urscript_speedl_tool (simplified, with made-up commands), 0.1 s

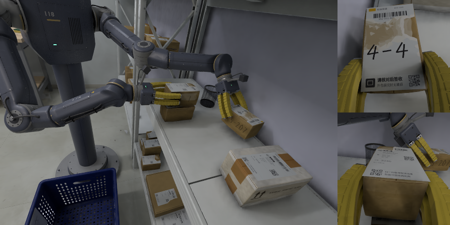R 72 293 582, 94 3 33, 33 0 -94, 78. L 346 335 537, 36 68 -64, -87 0 -49, 80. Camera 1395, 9 56 82, 99 -15 0

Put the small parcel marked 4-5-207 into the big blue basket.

right: speedl(in_tool([0.000, 0.000, 0.000, 0.00, 0.00, 0.00]), a=5)
right: rq_move(86)
left: speedl(in_tool([0.022, -0.009, -0.089, 0.16, -0.17, 0.30]), a=5)
left: rq_move(93)
